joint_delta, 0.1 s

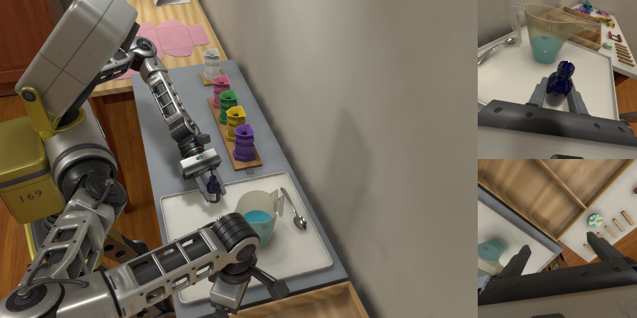R joints 54 124 -51 123 -69 86 -127, 221 -470 1052, 0 0 -100, -74 -67 0, 110. L joints 82 29 -114 113 35 -5 -143, 349 -97 915, 6 -89 -44, -100 -6 -1, 37. Torso joints 416. Base. Camera 45 -815 1806, 33 63 -70, 89 -46 1

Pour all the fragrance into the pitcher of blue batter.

R500500499500500500500500 L589495494543543482550490 B500500500
